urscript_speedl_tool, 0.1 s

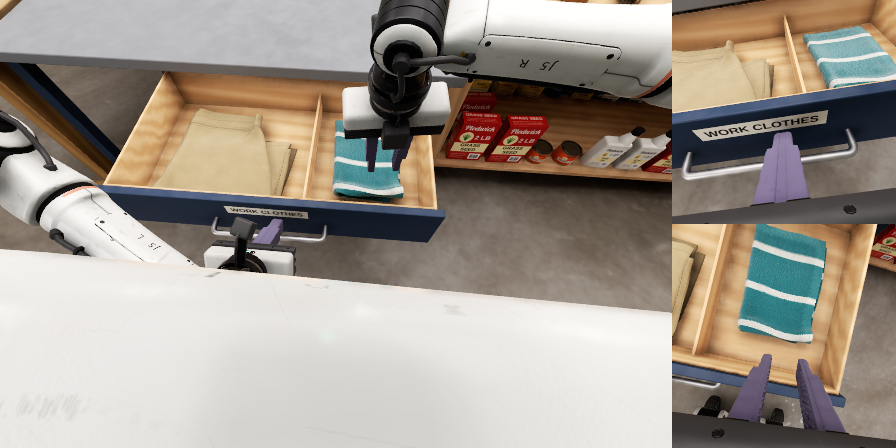R 84 404 329, 7 98 20, 100 -7 0, 32. L -119 515 258, 8 64 76, 100 -1 -10, 0. Base. Head 6 63. Camera 1296, 0 89 46, 100 0 0

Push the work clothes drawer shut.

speedl(in_tool([0.000, 0.000, 0.000, 0.00, 0.00, 0.00]), a=5) # right
rq_move(191) # right
speedl(in_tool([0.010, 0.004, 0.018, 0.00, 0.00, 0.00]), a=5) # left
rq_move(255) # left
set_base([0.000, 0.000, 0.00])
set_head([0.00, 0.00])
